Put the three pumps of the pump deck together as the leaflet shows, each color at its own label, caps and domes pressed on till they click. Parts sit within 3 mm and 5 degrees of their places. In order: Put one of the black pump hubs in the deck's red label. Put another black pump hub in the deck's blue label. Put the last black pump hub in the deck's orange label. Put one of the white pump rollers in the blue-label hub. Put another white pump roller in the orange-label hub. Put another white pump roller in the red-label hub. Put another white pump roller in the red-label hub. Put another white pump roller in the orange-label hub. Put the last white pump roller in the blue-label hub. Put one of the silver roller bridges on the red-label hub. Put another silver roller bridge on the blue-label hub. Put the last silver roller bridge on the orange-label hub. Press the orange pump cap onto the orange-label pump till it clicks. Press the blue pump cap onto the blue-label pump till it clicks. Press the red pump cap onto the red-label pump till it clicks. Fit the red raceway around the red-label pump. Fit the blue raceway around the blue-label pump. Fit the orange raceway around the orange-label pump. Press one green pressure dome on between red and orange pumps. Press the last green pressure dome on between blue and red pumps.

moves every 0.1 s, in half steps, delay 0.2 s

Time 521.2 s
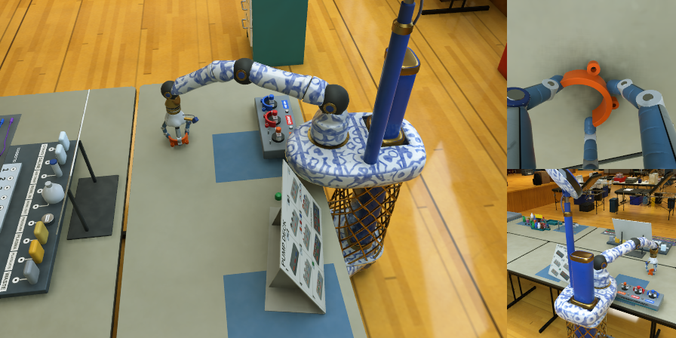C546 R413831620500600500431500428065t500455647i526515649m459521647e487738608

Rt500502500
Ri490493497
hold
R500498500
R503478495500506500500
R510458485500518500500
R531448453500534500500
R552452424501548498500
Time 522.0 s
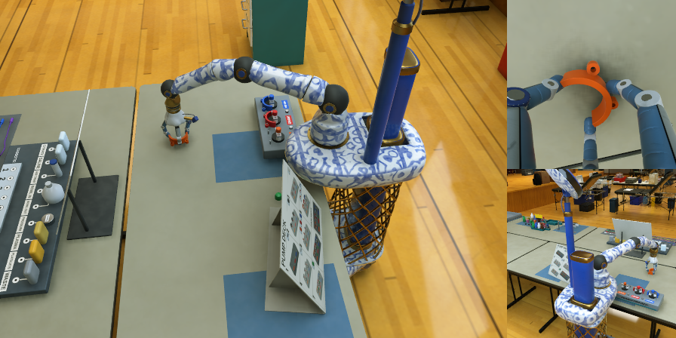C546 R413829620500600500428500430065t500455647i526515650m459521647e487736608

R566460410501558498500
R569468406499564497500
R565474408498566499500
R564476410499566497500
R561476414498564496500
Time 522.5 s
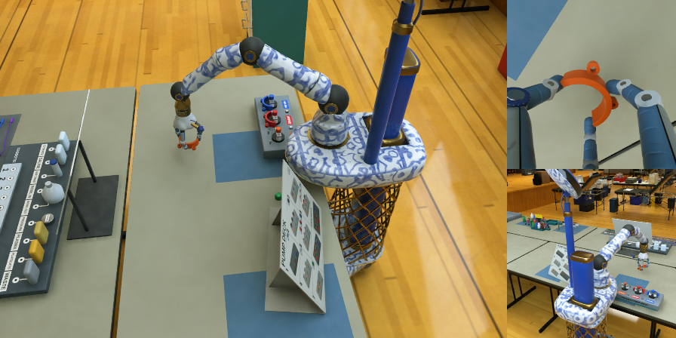C546 R428818600499600500404499472065t500455647i526515650m459521647e494711598

R560476415498566496500
R560476415499566497500
R563476412499564497500
R565476408498564499500
R569474406498564499500
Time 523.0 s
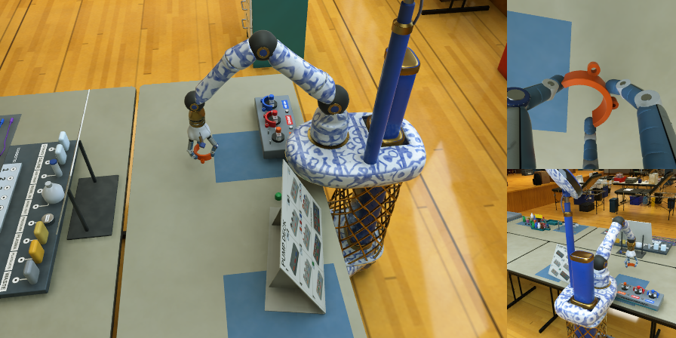C546 R444812577500600500405499531065t500455647i526514650m459521647e503695581

R569474406499560497500
R567474408499554497500
R553478427499540497500
R536484449501526498500
R518492473
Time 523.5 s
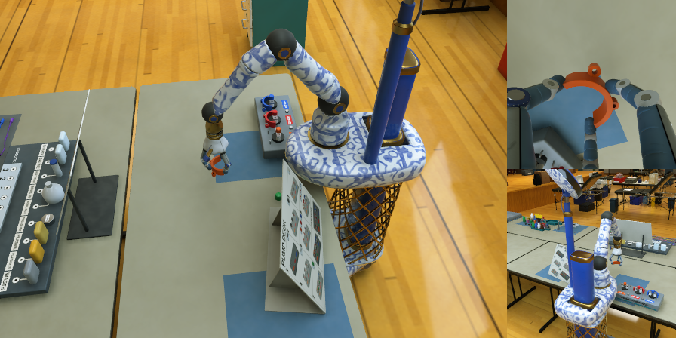C546 R462805554499600500434500575065t500455647i526514649m459521647e516685565

hold
R500500500498500499500
hold
hold
hold
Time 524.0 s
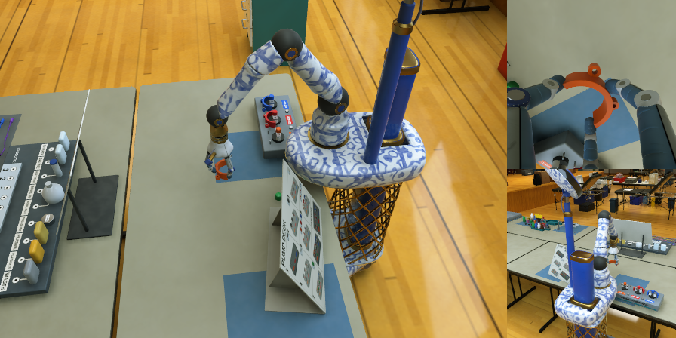C546 R465804549500600500441500580065t500455647i526514649m459521647e520683562

B497497500
B492492500
B486487500
B481482500
B476478499
B471473499
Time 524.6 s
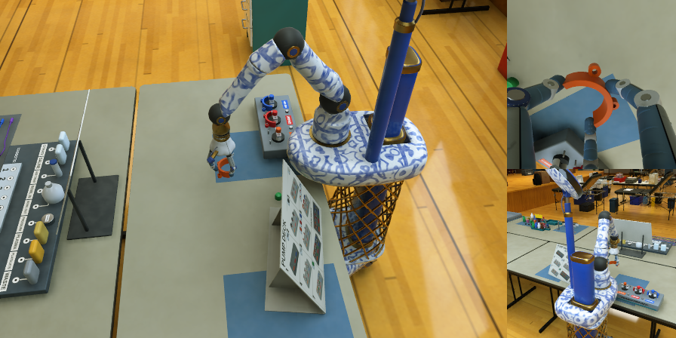C546 R468804552500600500440500580065t500455647i526514649m459521647e523683565

B467469499
B464466500
B462464500
B460463499
R502500501 B459462499
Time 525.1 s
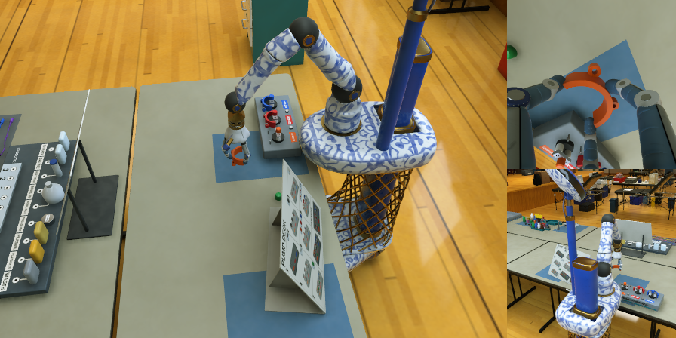C546 R481804569500600500441500580065t500455647i526514649m459521647e537683582

B460463499
B462464500
B464466500
B466468500
B470472499
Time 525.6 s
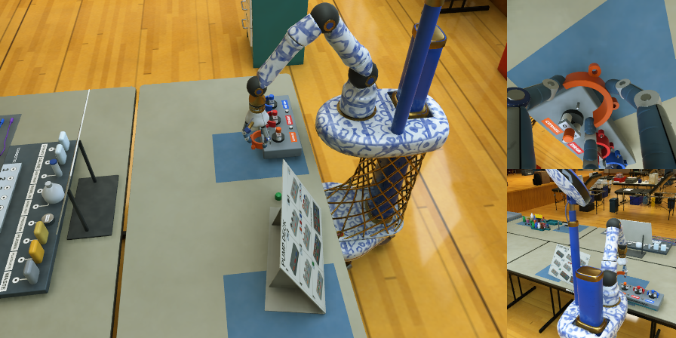C546 R500804591500600500441500581065t500455647i526514649m459521647e555683603

B475476499
B479481500
B485486500
B491491500
hold
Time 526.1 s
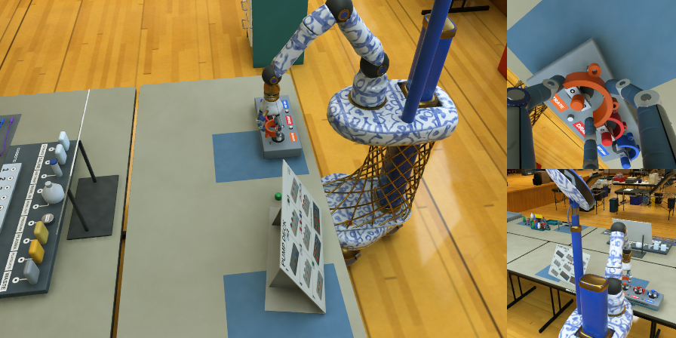C546 R513804607500600500441500581065t500455647i526514649m459521647e569683619

R498500499
hold
hold
R500500500
R503508495501498506500
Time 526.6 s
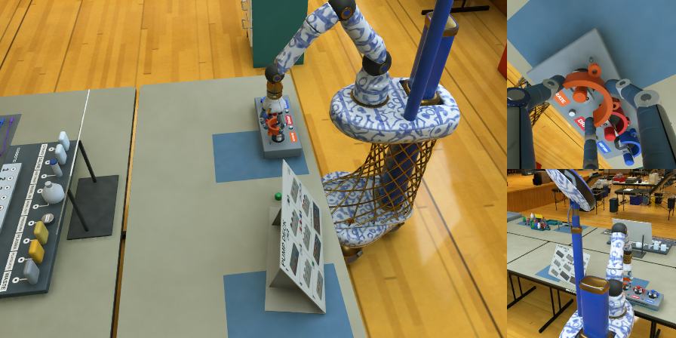C546 R515804609500600500441500581065t500455647i526514649m459521647e571683622

R507518493503496509500
R508524495503496507500
R503528499
R499530502
R500528500
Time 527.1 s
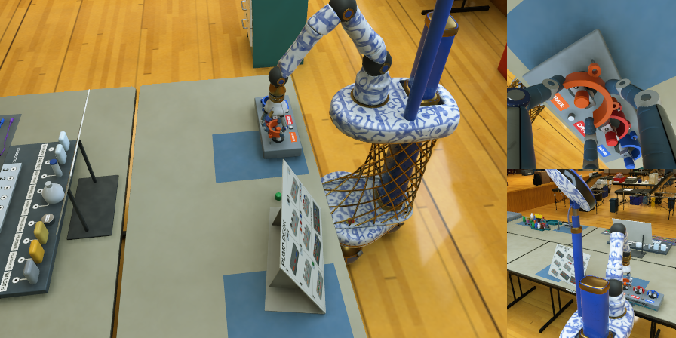C546 R516808608496600502439496579065t500455647i526514649m459521647e570684619

R500522500
R500518500
R502520501
R500522500
R500514500
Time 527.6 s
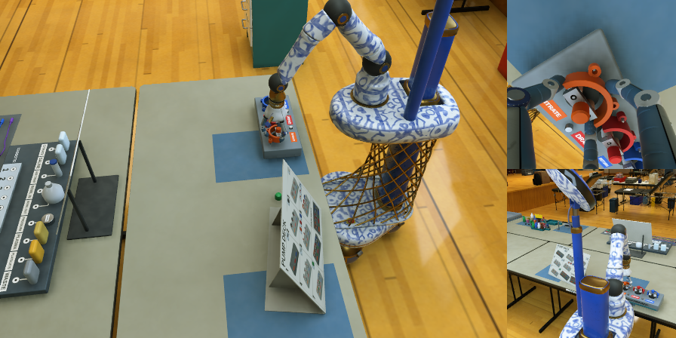C546 R516814608496600502439496579065t500455647i526514649m459521647e567687618

hold
hold
Ri510506500
Ri514508501
Ri515508501
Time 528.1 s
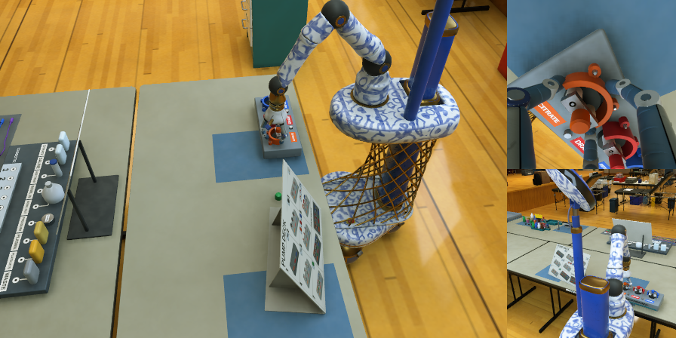C546 R516817608496600501439496579065t500455647i526514649m459522647e565688618

R499500502i512507500
Ri503502499
Ri499500500
Ri497498500
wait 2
R502498501m501501500
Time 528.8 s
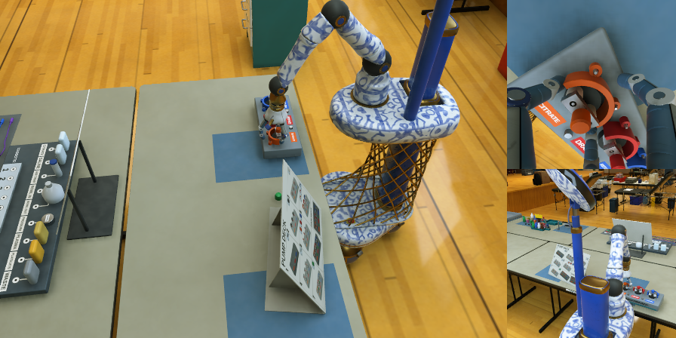C546 R516817608496600502439496579074t500456647i540522650m461522647e565688618

R504492501t500499500i501501500m501500500
R504474501500494500500t500499500m499500500
R506454499500486500500m499500500
R516430487500472500500i500500499m500499500
R531424470501462498500m501500500
R553460444501452498500i499500498
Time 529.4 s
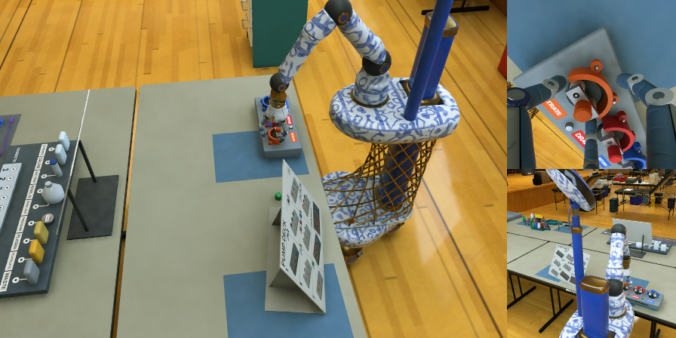C546 R517810608495600501434496575075t500455647i540522650m460522647e572683620

R567508420502446497500
R556534400502442497500i499501498
R536540390501440498500
R522542386499438497500
R515540383499438497500
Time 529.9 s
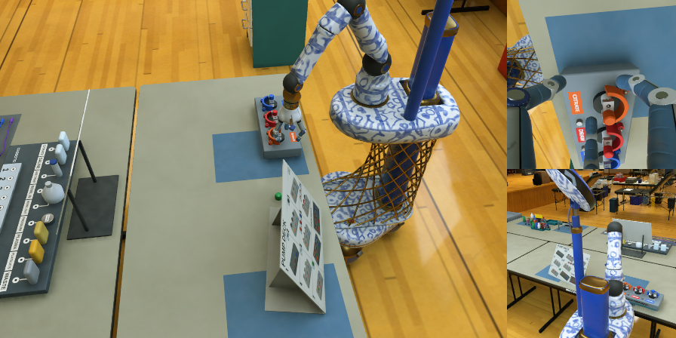C546 R530806592496600501409496542074t500455647i539522648m461522647e577681617

R508540381499440497500
R508542381499444497500
R508540386498450499500
R507538397498458499500
R506540430498470499500
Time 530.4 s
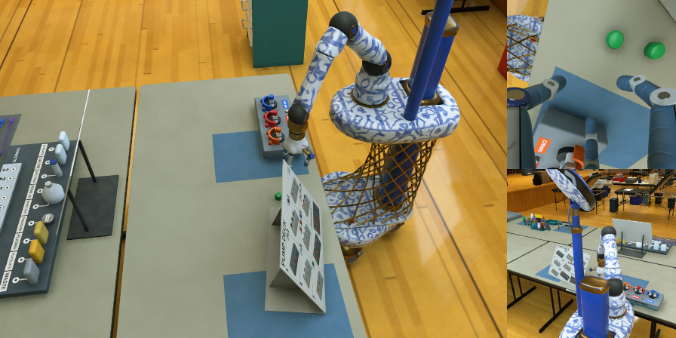C546 R534817561499600501401499488074t500455647i538523647m461522647e570693601

R502538463497482501500
R499524487497492501500
R499508497
hold
hold
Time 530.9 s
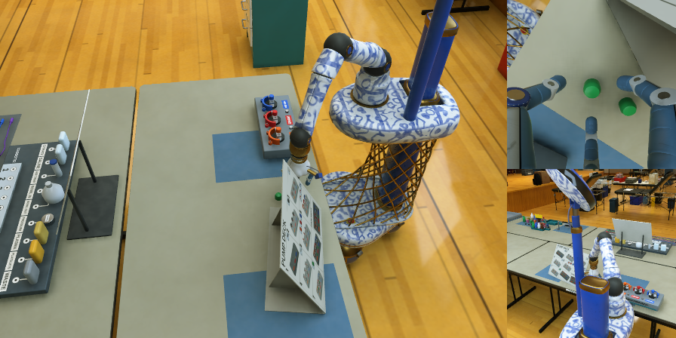C546 R535826545500600501407500464074t500455647i538523647m461522647e566705592

hold
hold
R499510502t500506494i495497494m505497494
R498520503t500510490i490494487m510494487
R496524502t500512487i490494487m510494487
R497522501t500511491i491494492m509495492
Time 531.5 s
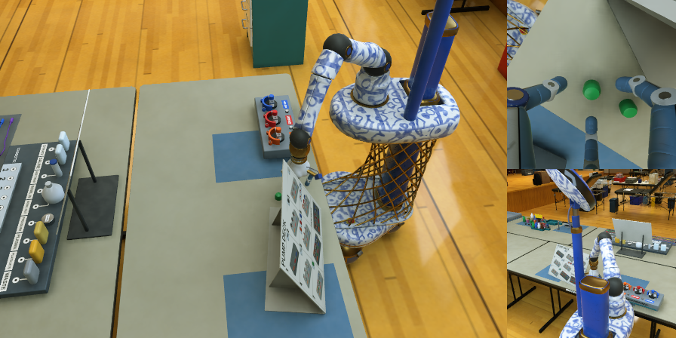C546 R535828545500600500407500464065t500459643i535520643m465520644e566705592

R497520501i491494497m509495497
R499516502i491494499m509495499
R499516502t500503500i490494500m511494500
R500514500t500505500i495498500m505497500
R500510500t500506500i496498500m505497500
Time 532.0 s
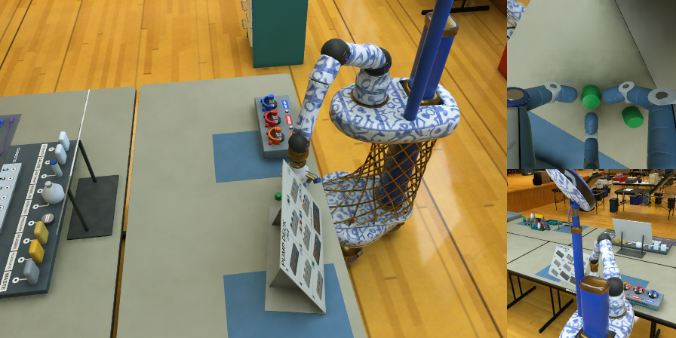C546 R534833545500600500407500464033t500472632i520511633m480511633e564709590

R500508500t500505500i500501500m501500500
Rt500499499i499499499m502499499
R502506501t500503497i493496495m507496495
Rt500508495i487493491m513493491
R502504501t500511494i484491489m516491489
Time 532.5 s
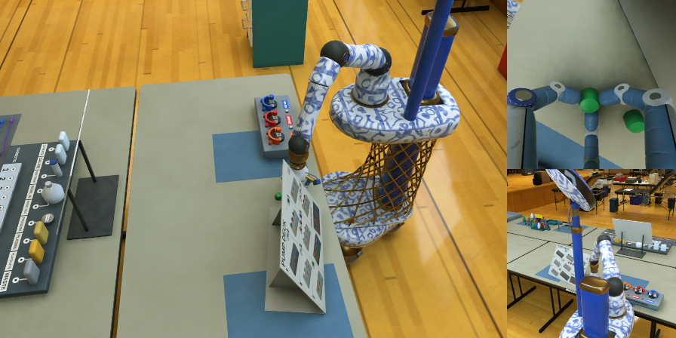C546 R534835545500600500407500464024t500477632i516509632m484509633e564710589

hold
Rt500510495
hold
R502504501
hold
R501500503
R503482507
R505462518500502500500
R514452552500506500500
R522456586500508500500
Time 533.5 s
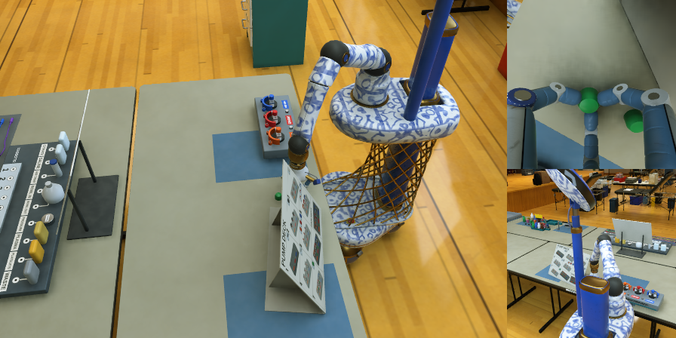C546 R535833546500600500407500464022t500478631i515508632m485508632e565707591

R527464609500510500500
R526472620501510498500
R522474624501512498500
R515474627501512498500
R506476626503512499500
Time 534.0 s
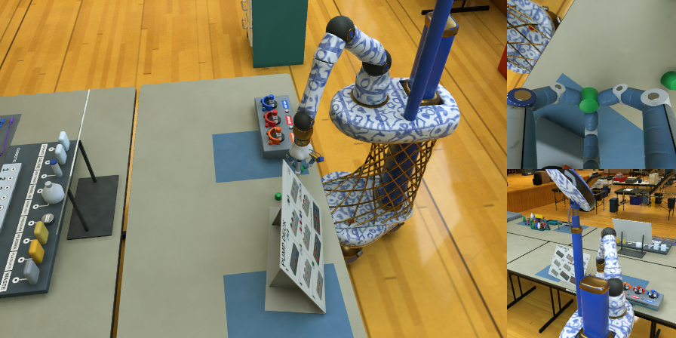C546 R540824568499600499404499471022t500478631i515508632m485508632e569693603

R495476628504512498500
R483476625501512498500
R476476625501512498500
R473476621503512499500
R474482609503510499500
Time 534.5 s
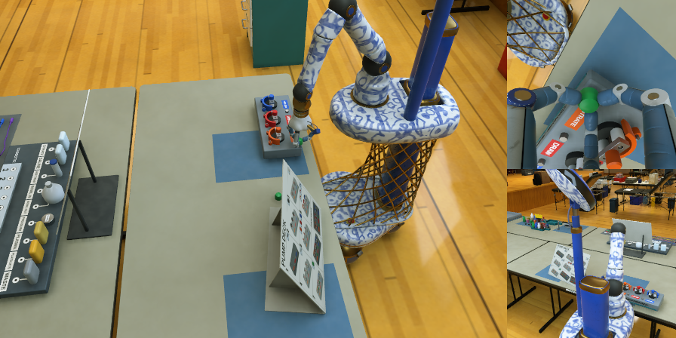C546 R540817601500600499402499482022t500478631i515508632m485508632e571682623

R480504578
R489524543
R495522516502502501500
R499508504
hold
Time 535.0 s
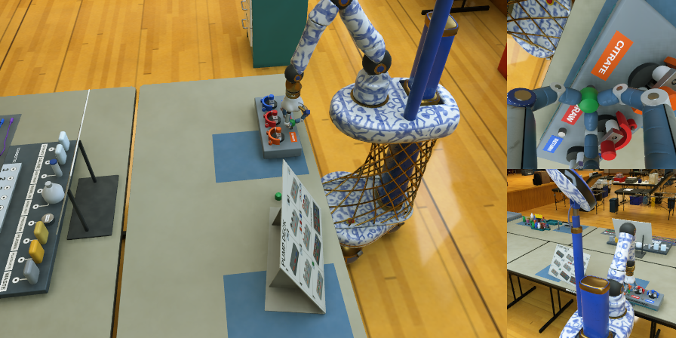C546 R534817625500600500401500489022t500478631i515508632m485508632e569682636

hold
R498500496501500498500t500510495i484492488
R496502495
R495508497
R498514499
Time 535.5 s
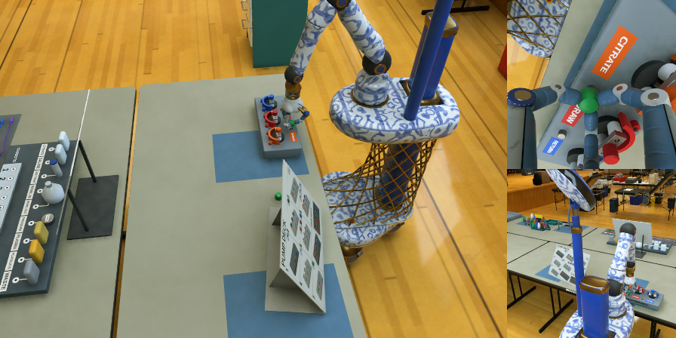C546 R534817625500600500401500489022t500478631i515508632m485508632e569682635

R500516500
R500516500
R500518500
R500518500t500508497i485494490m514493491
R500518500t500509496i484493489m515493490
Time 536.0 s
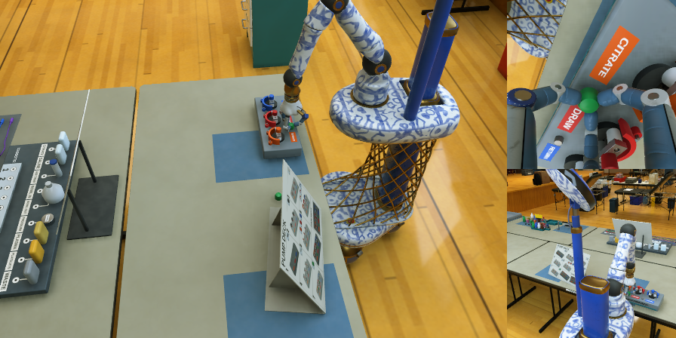C546 R534821624500600501401500489022t500478631i515508632m485508632e566684634

R499518502t500510495i485492490m515492490
R499518502
R500514500t500511495
R502502501
R502492501
